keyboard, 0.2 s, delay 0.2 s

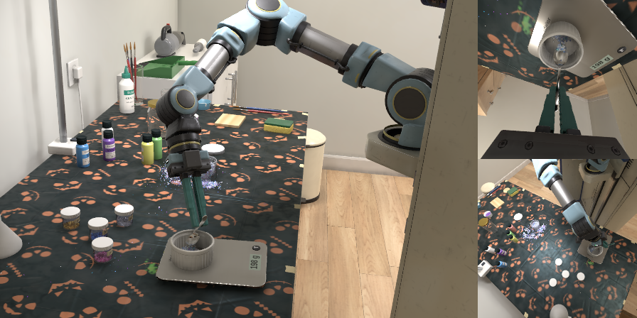R -53 534 970, 24 78 -58, 92 1 39, 7. Camera 663, 2 38 92, 100 -5 0

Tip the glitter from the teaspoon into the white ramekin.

> a1 r4 w4 k4 l1 x7
